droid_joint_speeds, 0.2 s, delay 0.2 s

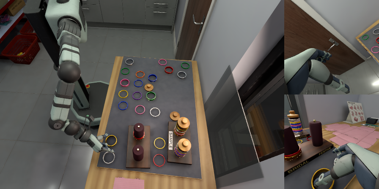R joints 138 77 -82 68 -70 22 27, 209 -735 63, 72 15 -68, 22 -98 1, 58, tips 13 -9 104, 12 88 104, 5 36 62, -8 34 55. L joints 153 2 64 78 72 -31 -16, 498 9 432, 0 0 -100, -100 0 0, 81, tips 13 10 103, 18 -89 104, 3 -89 105, -11 -90 102. Torso joints 762. Base. Camera 312 -1023 893, 11 55 -83, 98 -18 1

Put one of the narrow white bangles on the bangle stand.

[0.02, 0.27, 0.07, -0.52, 0.22, -0.15, 0.27, 0.27, 0.000, 0.000, 0.000, 0.000, 0.000, 0.000, 0.000, 0.000, 0.000, 0.000, 0.000, 0.000, 0.00, 0.01, 0.00, 0.00, 0.00, 0.00, 0.00, 0.00, 0.000, 0.000, 0.000, 0.000, 0.000, 0.000, 0.000, 0.000, 0.000, 0.000, 0.000, 0.000, 0.000, 0.000, 0.000, 0.00]
